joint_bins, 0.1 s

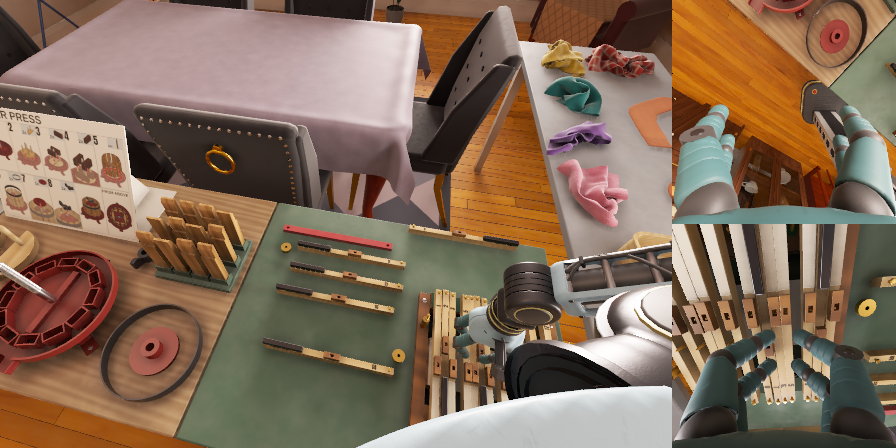R joints 54 100 -112 134 47 -47 1, 192 -356 89, -1 2 -100, 66 75 1, 17, tips 19 -16 131, 19 17 131, -19 16 130, -19 -16 131. L joints 115 98 -100 124 -85 104 -64, 338 407 372, 0 0 -100, 0 -100 0, 112, tips 19 66 131, 19 -66 131, -19 -66 131, -19 66 131. Torso joints 836. Base. Camera 118 -31 729, 56 -25 -79, -41 -91 0

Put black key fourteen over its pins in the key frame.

130 112 131 129 126 118 167 39 128 128 128 128 128 128 128 128 128 128 128 128 128 128 128 128 128 128 128 255 128 128 128 128 128 128 128 128 128 128 128 128 128 128 128 128
